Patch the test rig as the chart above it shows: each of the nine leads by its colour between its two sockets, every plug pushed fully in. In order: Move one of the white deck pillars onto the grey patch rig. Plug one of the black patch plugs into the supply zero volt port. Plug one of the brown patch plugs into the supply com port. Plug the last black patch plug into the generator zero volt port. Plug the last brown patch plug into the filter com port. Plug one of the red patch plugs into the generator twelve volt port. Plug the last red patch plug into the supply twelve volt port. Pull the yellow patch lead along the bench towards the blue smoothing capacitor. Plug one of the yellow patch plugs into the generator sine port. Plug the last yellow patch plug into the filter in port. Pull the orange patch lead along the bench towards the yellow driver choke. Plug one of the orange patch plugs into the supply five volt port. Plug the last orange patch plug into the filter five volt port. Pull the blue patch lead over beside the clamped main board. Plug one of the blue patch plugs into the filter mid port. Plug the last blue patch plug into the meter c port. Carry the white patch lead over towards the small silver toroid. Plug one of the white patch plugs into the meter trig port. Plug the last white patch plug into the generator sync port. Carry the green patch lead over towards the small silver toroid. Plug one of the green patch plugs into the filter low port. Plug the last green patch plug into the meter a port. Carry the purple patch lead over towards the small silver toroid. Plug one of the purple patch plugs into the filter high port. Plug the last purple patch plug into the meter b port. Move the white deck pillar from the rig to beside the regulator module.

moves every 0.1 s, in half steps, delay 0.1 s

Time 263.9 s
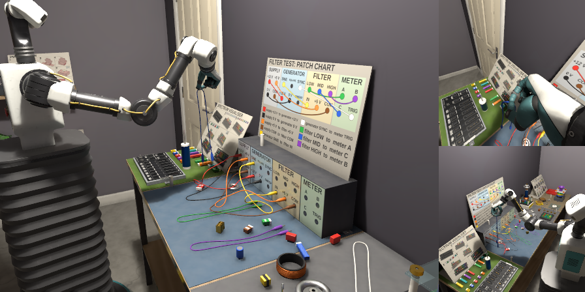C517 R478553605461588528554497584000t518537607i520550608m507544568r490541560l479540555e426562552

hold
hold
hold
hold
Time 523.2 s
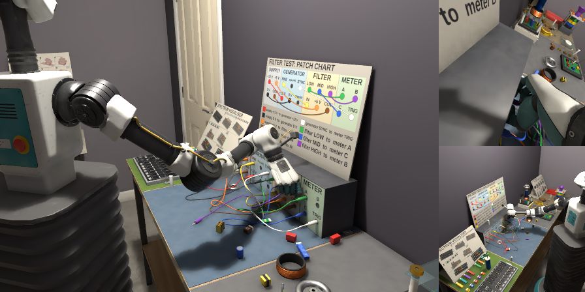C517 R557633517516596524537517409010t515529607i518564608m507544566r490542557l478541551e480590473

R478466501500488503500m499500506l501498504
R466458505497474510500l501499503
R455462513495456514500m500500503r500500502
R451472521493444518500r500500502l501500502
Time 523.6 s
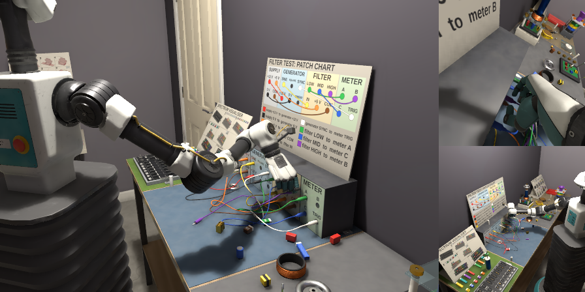C517 R553628517512596524544517412011t518529607i518566608m506543573r490540564l478539557e481588468

R450484527493440520500
R454490529493438520500l500500501
R456494528493438518500
R456494528493438518500
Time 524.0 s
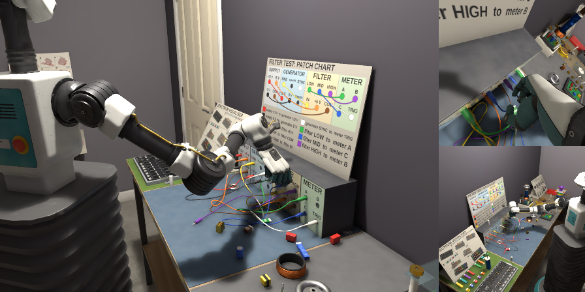C517 R543625522491598520572521434011t518529607i518566608m506543574r490540566l479539559e483587462

R456496525495438516500
R458498524495436516500
R458498521496436515500
R459496523496436515500
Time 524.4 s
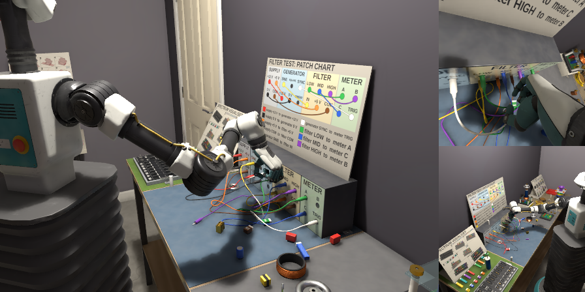C517 R534625526473596508591528469011t518529607i518566608m506543574r490540566l478539559e483586460

R460498520498438514500
R460500520501438514500
R461500519502438513500
R460500520504436515500
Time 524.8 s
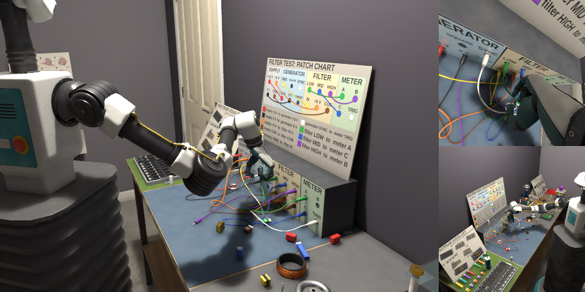C517 R526625530464593492592537509011t518529607i518566608m506543574r490540566l478539559e484585459

R460502517504436515500
R459502515506438515500
R460504513507438517500
R457508509507438517500
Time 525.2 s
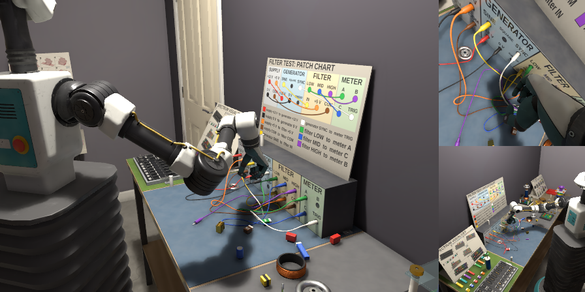C517 R518626533461589478575545548011t518529607i518566608m506543574r490540566l478539559e484585458

R456510505509438516500
R454512502512438516500
R456514498512438516500
R454518494512438516500
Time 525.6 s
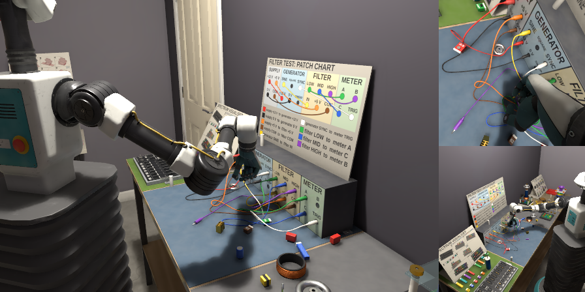C517 R510628533463587466543548577011t518529607i518566608m506543574r490540566l478539559e485584457

R451520491514438515500
R452520488514438515500
R452520486516438515500
R453520483518440514500
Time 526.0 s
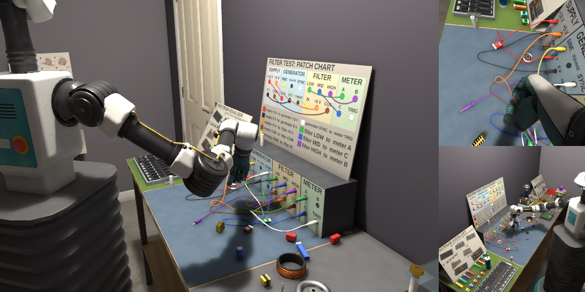C517 R501632532470586459501543590011t518529607i518566608m506543574r490540566l478539559e484585456

R451522481521442515500
R449522481522442516500
R447524479525442517500
R450524480526442515500
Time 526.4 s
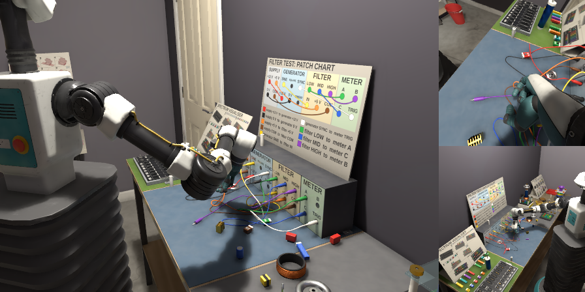C517 R492638528478589461460528587011t518529607i518566608m506543574r490540566l478539559e483586454

R450528480526446515500
R454530482526452515500
R461532484522462513500
R472530489517474510500
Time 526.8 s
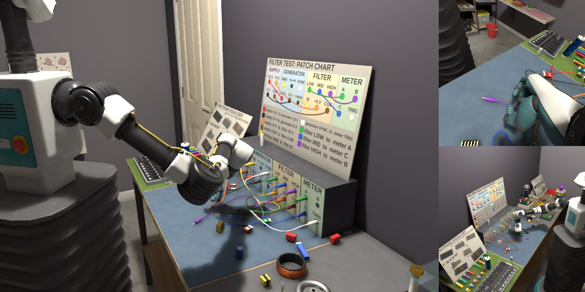C517 R483644524481593470428508569011t518529607i518566608m506543574r490540566l478539559e481588451

R484520495508486504500
hold
hold
hold
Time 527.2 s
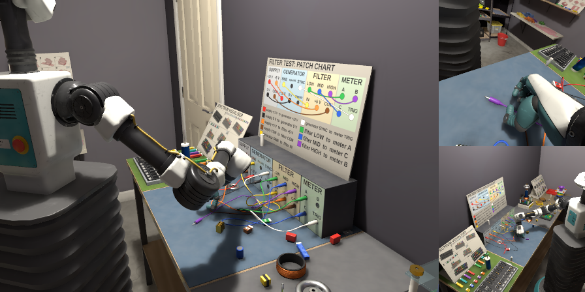C517 R479648523481595475420500560011t518529607i518566608m506543574r490540566l478539559e478591451

R491506492
R484516482502498499500
R476528468
R474532465502496499500
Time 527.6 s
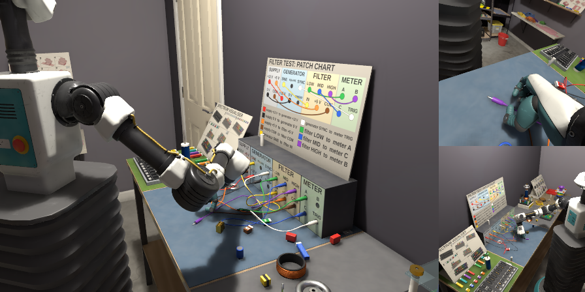C517 R477651521481595475420500559011t518529607i518566608m506543574r490540566l478539559e478591450

R476534471
R485532484
R492526493
R497520500
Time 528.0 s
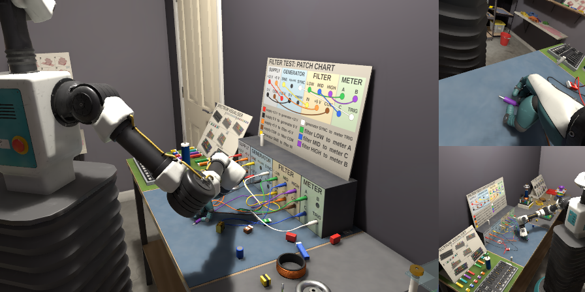C517 R474658516482595475419500558011t518529607i518566608m506543574r490540566l478539559e475593445

R497510502
hold
hold
Rt499505500i500496500
hold
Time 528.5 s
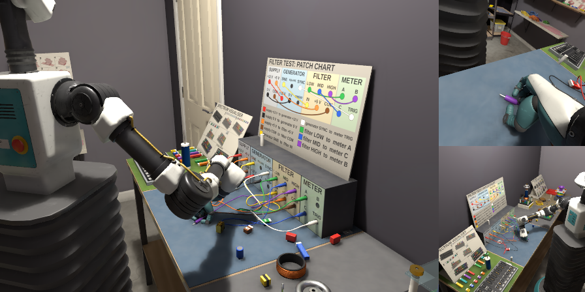C517 R474659516482595475419500558011t518528606i518565607m506543574r490540566l478539559e474594446

Ri500496500
Ri500496501
Ri500496501
Rt499498501i500496501
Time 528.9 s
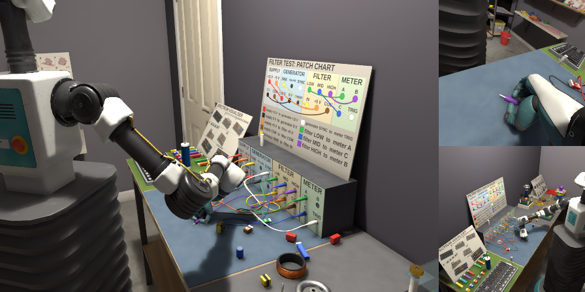C517 R474659516482595475419500558005t518533606i518562607m506543574r490540566l478539559e474594446

Rt499496501i500495501
hold
Ri501495500
Ri501495500
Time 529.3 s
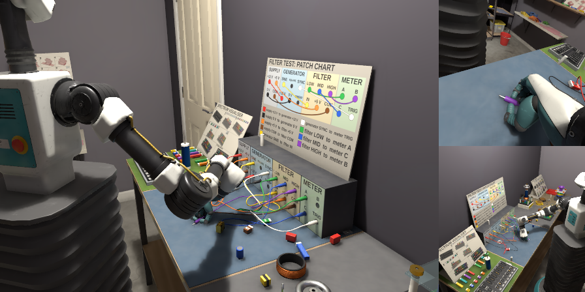C517 R473659516482595476419499558004t518531606i518557608m506543574r490540566l478539559e474595446

Rt500499500i500499499
Rt500502500i500499499m500500499r500500499
Rt500505499i500497498m500500497r500500497l501501498
Rt501505499i501495498
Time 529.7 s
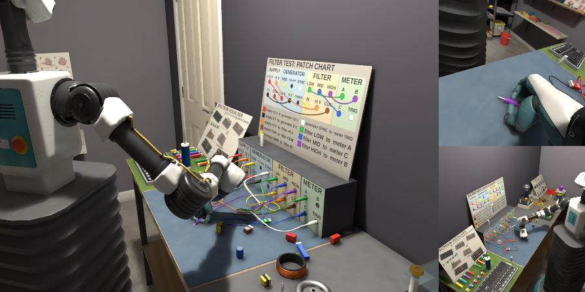C517 R473659516482595475419500558004t518531605i519555607m506543574r490540566l478539559e474595446

Rt500505499i501494498m500500497r500500497l501501497
Rm500500497r500500497
Rm500500497l500500498
Rt500504498m500500497r500500497l500500498
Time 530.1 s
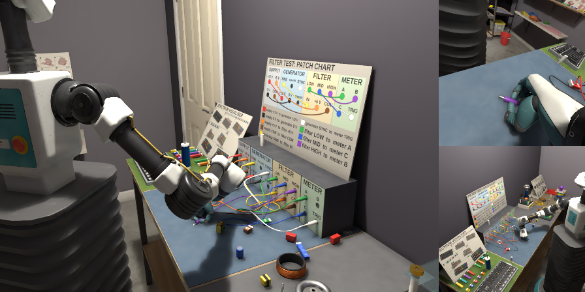C517 R474659516482595475419500558001t518534606i519556607m506544570r490540562l479540556e474594446

hold
Rt500506497i501492496m500500497r500501497l500501498
R499496498t501512494i503486492
R498486501t501517490i504482488m500500497l500501498
R498476501500500500500t502517490m500501498r500501498
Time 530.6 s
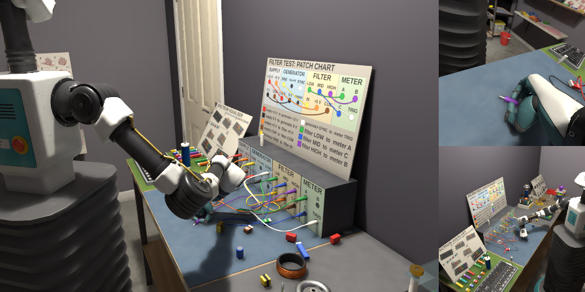C517 R474659516482595475419500558000t518534606i519555607m506544566r490541558l478540553e474594445

R500470503502502499500t501515492i503484491m500501498l500501498
R502468503499514498500t500510495i502488494m500501498r500501498
R504464509497528500500t501508496i502490495m500501498r500501499
R508454514493542498500
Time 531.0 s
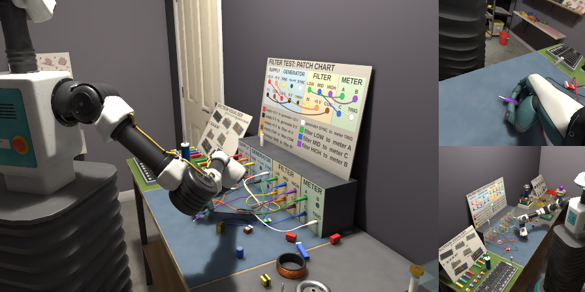C517 R474655516482595476421500561000t518534606i519555608m506545563r490542556l478541551e478590443

R509444518488550497500r499501500
R510440520482554496500
R513440520476552495500t502511494i499488493m500500501
R517444520474550492500t502510494i499489493
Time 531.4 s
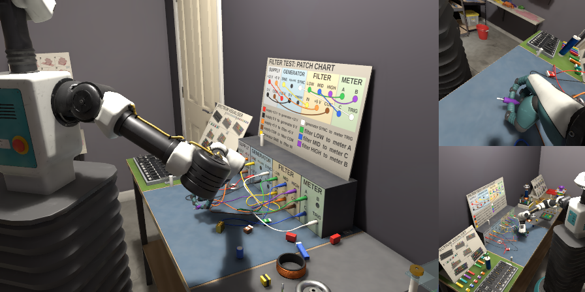C517 R476645519476594475444508582001t518534607i523555608m506545562r490543556l478542551e486575438

R520450520472548489500t502511494i500488493
R523454518473548483500t502513493i503487492
R525458517472546479500t501511494i502489493
R524464515475546476500t501509495i502491495
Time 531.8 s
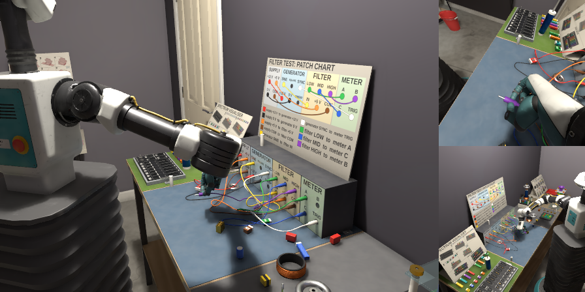C517 R480635522473590466475528593001t518534607i519555608m506545563r489543556l478542551e492563440

R524468515479548475500t501510495i502489494
R526470511483550473500t501512493i500487492
R526472511487550472500t502514492i503486491
R524474509491550472500t502516490i504484489
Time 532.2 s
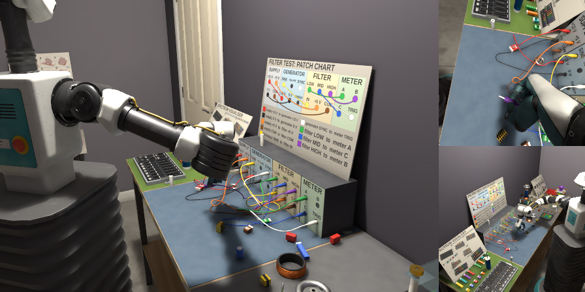C517 R486628525477589461512542590001t518534607i519555608m506545563r489543556l478542551e491567441

R523474511497550472500t502518489i504483488
R522476509501550472500t502519488i504481487
R522478506505550474500
R521478505508552474500
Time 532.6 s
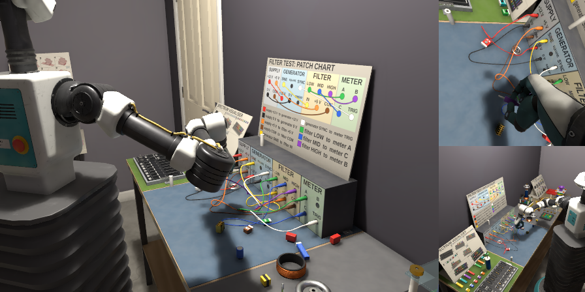C517 R491624527481592466549539578001t518534606i519554608m506545563r489543556l478542551e487576443

R522478503509552476500
R522478503513550478500
R523480501516550478500
R522482499519550479500
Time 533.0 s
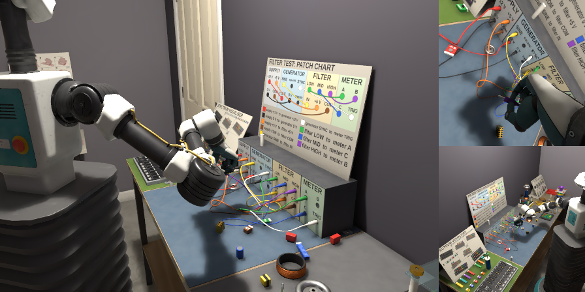C517 R496620528486597479579523557001t518534606i519554608m506545563r489543556l478542551e482585444

R522484496520550480500
R524482492522550479500
R529484489522548479500
R533486483523548481500
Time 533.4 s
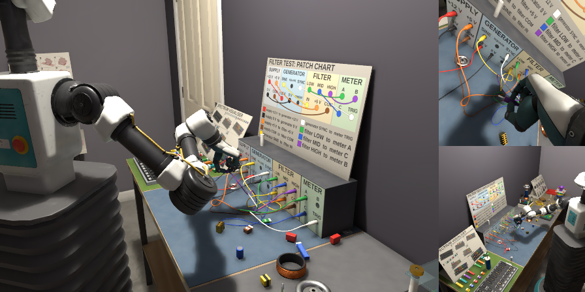C517 R502617527496600496596505528000t518534606i519554608m506545563r489543556l478542551e476592445

R536488481521548482500t502517489i504483488
R539488476523550483500t501513492i502487491m500500499r500501499
R541492472521552485500t501509495i502490494l500501499
R546492468521552485500t501508495
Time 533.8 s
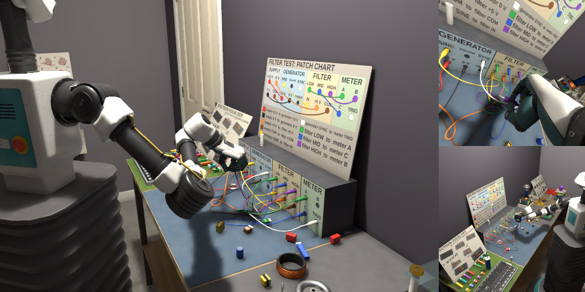C517 R510615524509599511599491494001t518534606i519554608m506545563r489543556l478542551e475592443

R546494468519552486500t501509495
R548494464519552486500i501490494l501500501
R550498460520552487500
R555500457521552485500m500500501
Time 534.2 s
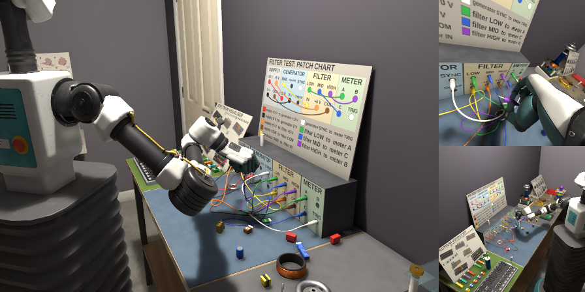C517 R520614517525595519589485458001t518534607i520555609m506545562r490544555l478543550e478589441

R559502452518552484500
R562510442513552488500
R566518434507552492500
R567528426498550501500
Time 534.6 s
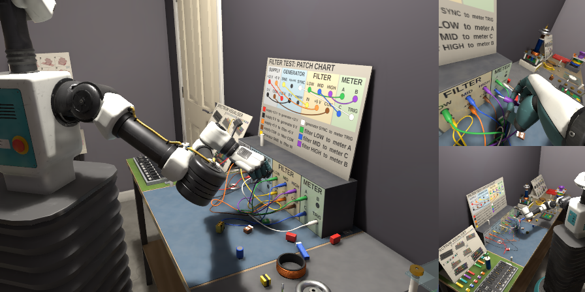C517 R533615507541589519567485428001t518534607i519555609m506545563r490544555l478542551e483579438

R563534424494544512500t501511494i502489493l500499500
R560540426490536517500t501513492i502487491
R562546432490528520500t501515491i503485490
R562550452492516513500t501517490i503483489
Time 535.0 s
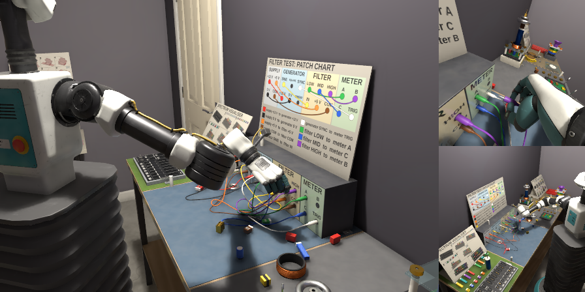C517 R546622492540592504543485411001t518534606i519555608m506545563r490544555l478542551e488571438

R561548472494504505500t502518488i503482487
R551540492t502519488i504481487
R537526503496498498500
R519512506
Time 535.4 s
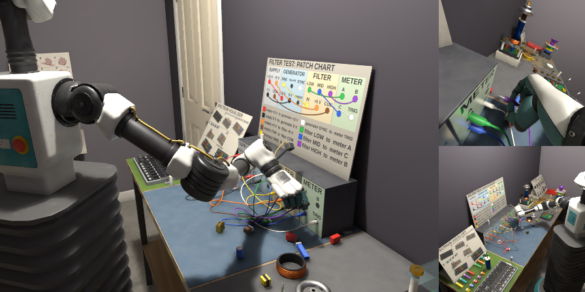C517 R558632484534594497538484409000t518534606i519554608m506545563r490544555l478542551e484582444

R505502506499498498500
Rt502517489i504483488
Rt501513492i503487491m500500499l500501500
Rt501508495i502491494
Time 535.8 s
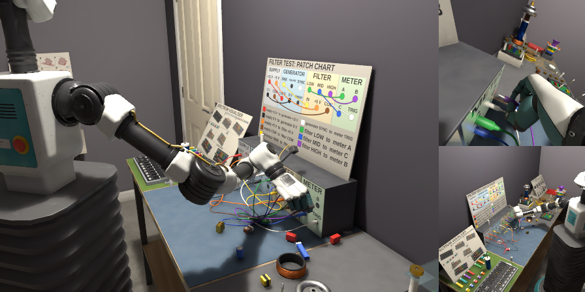C517 R561634485534594497538483409000t518535606i519554608m506545563r490544555l478542551e482586448

R500498500
R504498502l501500500
R508496504
R509496506
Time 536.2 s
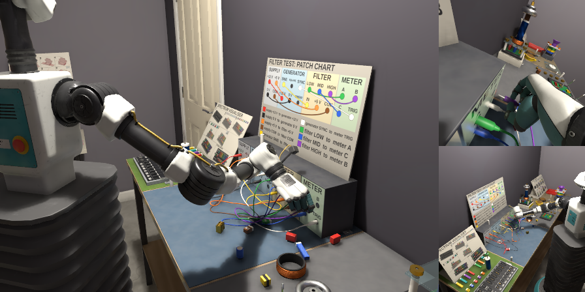C517 R562634485534594497538483409001t519534606i519555608m506545562r490544555l477543550e482586449

R509496506
R506496505
R505496504
R504496502
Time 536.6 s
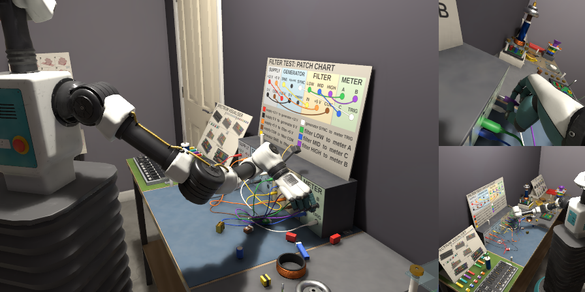C517 R564634486534594497538483409001t519534606i519555608m506545562r490544555l478542550e482587452

R504496502
R502494503500500503500
R501494504496500505500
R501494502498500507500
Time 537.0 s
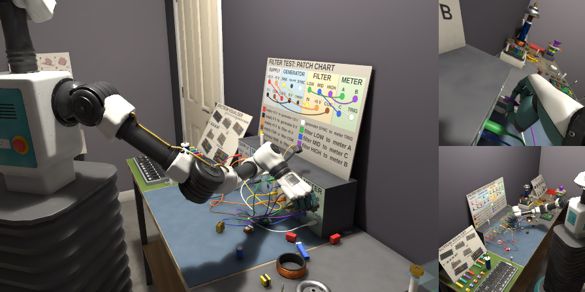C517 R565634486534594497538483409001t519534606i519555608m506545562r490544555l478542550e482588454

R502494503498500507500
R504492502496500505500t500509496i502489494m500500501
R502494503t500511494i502487492
R501496502498500501500t501513493i503485491
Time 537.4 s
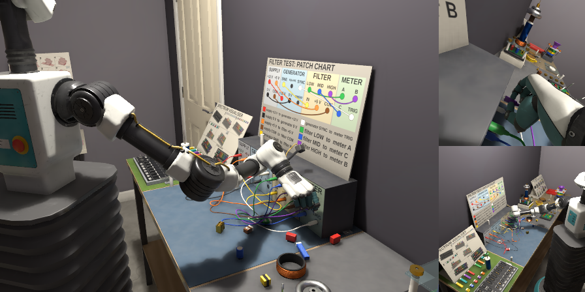C517 R565633487529595495539483410001t519534606i519555608m506545562r490544555l478542550e482588457

Rt501515491i503484489
Rt502517490i503482487
Rt502519489i504481486
R500496503
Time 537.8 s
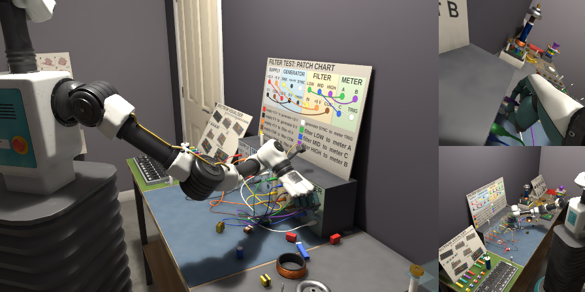C517 R566633487529596494539482410001t518535606i519555608m506545563r490544555l478542550e482588457

R501496504
R505496506
R509496508
R510496510
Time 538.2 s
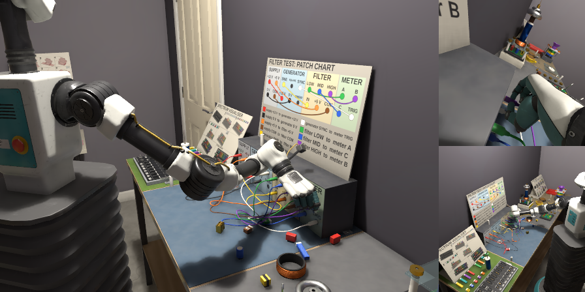C517 R566633487529596494539482410000t518535606i519555608m506545563r490544555l478542550e482588458

R507496510
R511494512
R514494512
R516494515
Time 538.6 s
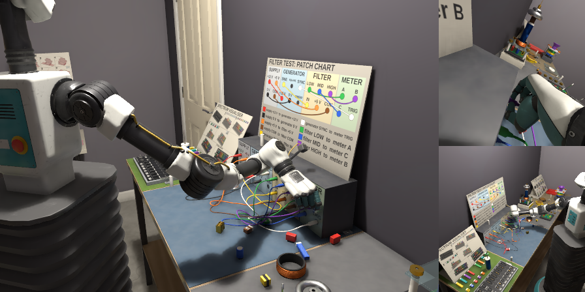C517 R567633487529596493539482409000t517535606i519555608m506545563r490544555l478542550e482588461

R518496514
R515496514
hold
R513496510
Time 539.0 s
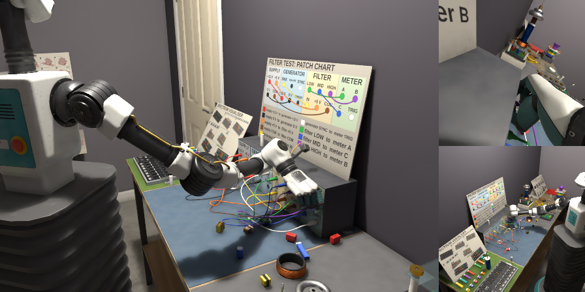C517 R569633488528596493538482409000t515535605i519555608m506545563r490544555l478542550e482588465

R513494510
R511492512
hold
R510494513
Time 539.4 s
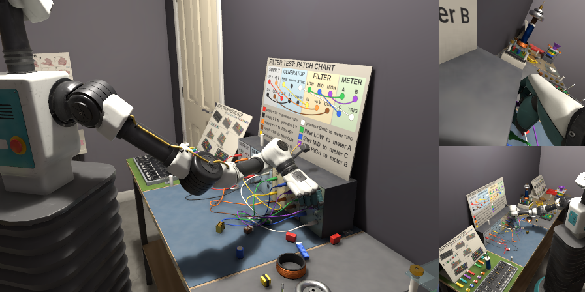C517 R569633488528596493538482409000t514535605i519555608m506545563r490544555l478542550e482588466

hold
hold
R502496506t503510495i502488493
R496496501500500500500t500501500i500498500
R497496500t499498500i499501500
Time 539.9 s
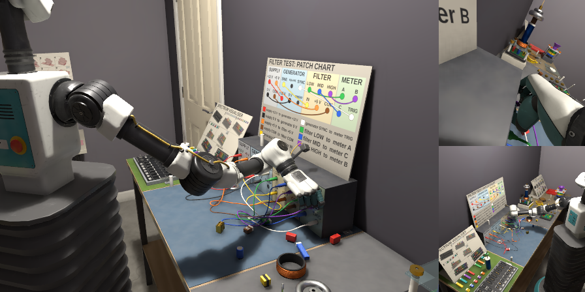C517 R569633488529595494538482409000t515535605i520556609m506545563r490544555l478542550e482589465

Rt499496500i497503499
Rt500490500i498510499m500499502r500499502l500499501
R493494500t501487500i498514498m500498506r500499504l501498505
R490486497t503493501m500498507r500498507l500498503
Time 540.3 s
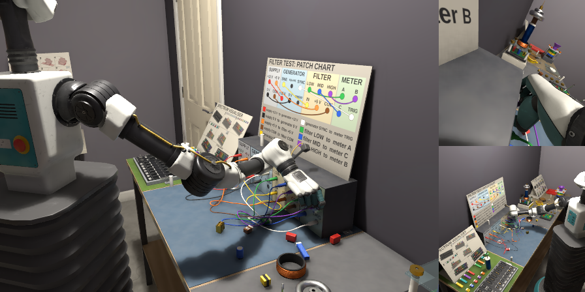C517 R570634489529596494538482409010t513528606i518563608m506545564r490543556l478542551e482588464

R489478498t503499500i500504499m500499507r500499504l501498505
R480462507500494500500m500500506l500500503
R465452521498486501500t501501500r500498504l500500503
R451448544495472506500l500500503
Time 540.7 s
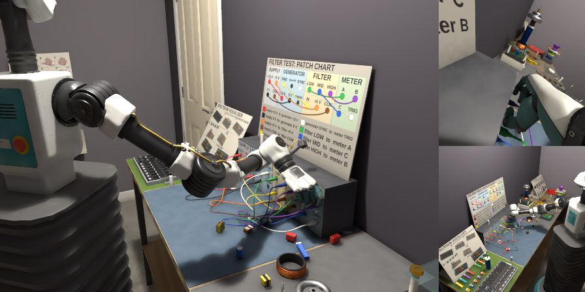C517 R567629489529596494541482410017t516525606i517570607m506543573r490542561l478540556e483587460

R441454568492462509500
R440460584493456510500r500500502
R443464592494452509500l501500501
R451464591496450508500
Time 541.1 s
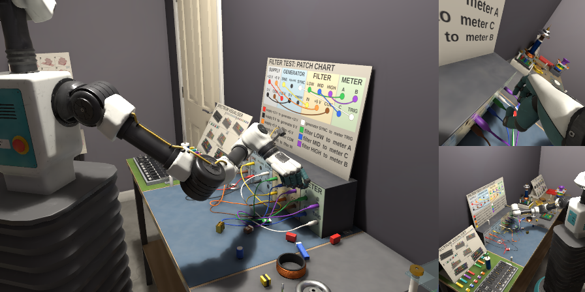C517 R556621503525597497563481425017t517525606i517569607m506543574r490540566l478540559e482587456

R455462593496448508500
R463458595498446507500
R470458597499444508500
R479458600500442507500
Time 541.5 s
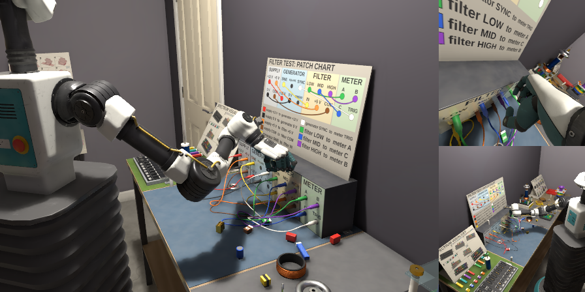C517 R548613521520598502587483453017t517525606i517569607m506543574r490540566l479540559e479591462

R488458601503442508500
R498462601504442509500
R502464600504442509500
R505468601503440510500
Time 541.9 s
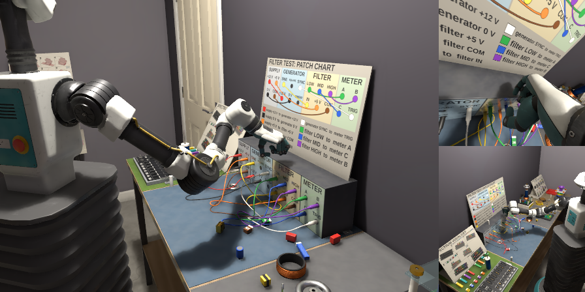C517 R546606542511599510599490490017t517525606i517569607m506543574r490540566l479540559e478592472

R503470602503440510500
R500474604503442510500
R493474605502442509500
R486474605500442507500
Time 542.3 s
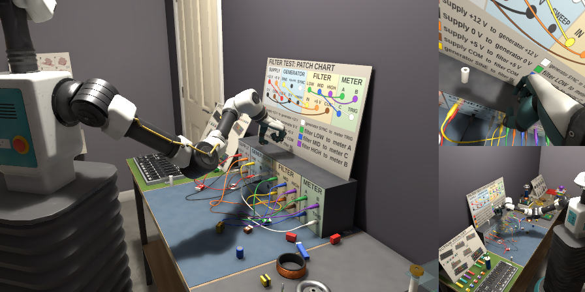C517 R546601563499599513595497530017t517525606i517569607m506543574r490540566l479540559e478587488

R480474604499442506500
R475474601501446504500
R475476593501450502500
R484486572502464499500
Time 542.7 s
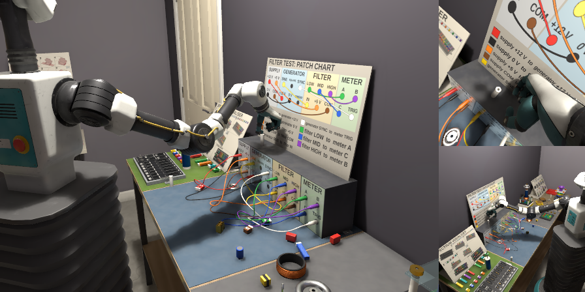C517 R542596584490599510577501564017t517525606i517569607m506543574r490540566l479540559e475576507

R494494552502474499500
R499500526
R499498508502496499500
hold
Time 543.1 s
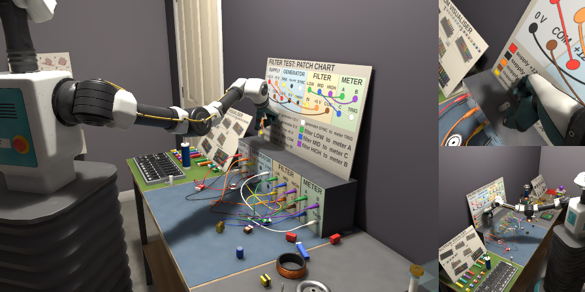C517 R541596593489599509566500575017t517525606i517569607m506543574r490540566l479540559e473565517

hold
R496496495
hold
R498500497
